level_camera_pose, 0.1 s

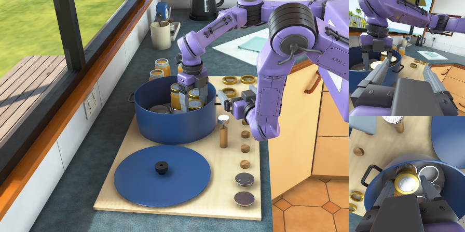R 22 701 1242, 0 100 0, -75 0 -66, 72. L 155 631 1177, -25 0 97, 97 0 25, 94. Base. Camera 817, -3 51 86, 100 6 0
R505675561500600500425500434072 L539658544475500597597500525094 B500500500

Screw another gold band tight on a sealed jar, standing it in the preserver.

R505672561
